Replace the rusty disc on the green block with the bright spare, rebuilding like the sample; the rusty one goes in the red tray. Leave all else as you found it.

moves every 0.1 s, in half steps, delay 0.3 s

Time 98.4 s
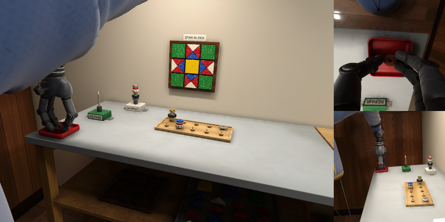C517 R407568431497600501405497531026t500475677i515523678m485523679e504443394

Ri500499500m500500499
hold
R500496500
R500490500t500500499
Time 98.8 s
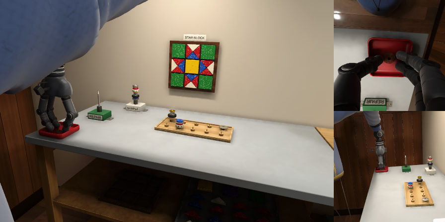C517 R407568431497600501405497531028t500474677i515524678m485525678e504443394

R497486499
R497480499
R499472498
R500470500e502480487
R497476499
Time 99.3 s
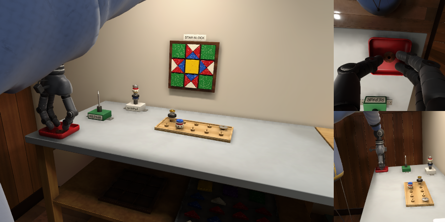C517 R407566431497600501405497531027t500475676i515524678m485525678e504442394

R497486499
hold
hold
hold
